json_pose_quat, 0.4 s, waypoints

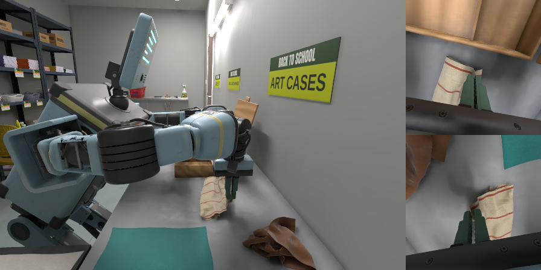R 567 -201 70, 0 6 -100, -99 -11 0, 7. L 548 12 61, -1 -3 -100, 99 10 -1, 2. Base. Camera 495 -791 398, -3 97 -23, 100 3 2
{"right": {"position": [0.567, -0.201, 0.070], "rotation": [0.020, -0.743, 0.668, 0.020], "gripper": 0.007}, "left": {"position": [0.548, 0.012, 0.061], "rotation": [0.007, 0.669, 0.743, -0.012], "gripper": 0.002}, "base": [0.000, 0.000, 0.000]}

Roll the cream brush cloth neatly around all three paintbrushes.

{"right": {"position": [0.567, -0.201, 0.075]}, "left": {"position": [0.544, 0.011, 0.069], "gripper": 0.000}}
